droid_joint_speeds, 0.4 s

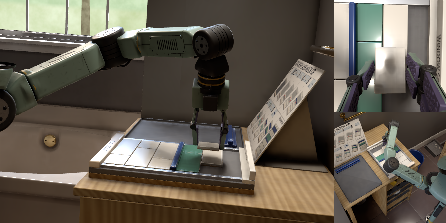R joints -25 115 86 88 80 105 -133, 750 -138 89, 14 27 -95, 94 -35 4, 51. Torso joints 570. Base. Camera 378 -1171 360, 24 95 -19, 97 -23 7

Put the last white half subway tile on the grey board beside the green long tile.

[0.39, -0.09, 0.08, -0.26, 0.07, 0.02, -0.10, 0.66, 0.003, 0.000, 0.000, 0.000]
